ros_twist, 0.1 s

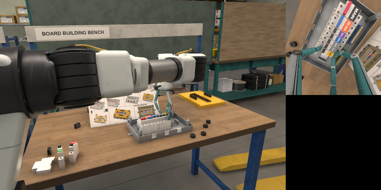R 504 -649 68, -2 2 -100, 100 0 -2, 27, tips 0 -49 201, 4 3 199, -6 3 198. Base. Camera -373 -204 497, 89 -33 -30, -35 -93 -3

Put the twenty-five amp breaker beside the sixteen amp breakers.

twist: {linear: {x: 0.000, y: 0.000, z: 0.000}, angular: {x: 0.00, y: 0.00, z: 0.00}}
gripper: {position: 0.050}
thumb: {thumb_x: 0.000, thumb_y: -0.324, thumb_z: 0.007}
index: {index_x: 0.133, index_y: 0.172, index_z: 0.056}
middle: {middle_x: -0.102, middle_y: 0.167, middle_z: 0.042}
cmd_vel: {linear: {x: 0.000, y: 0.000}, angular: {z: 0.00}}
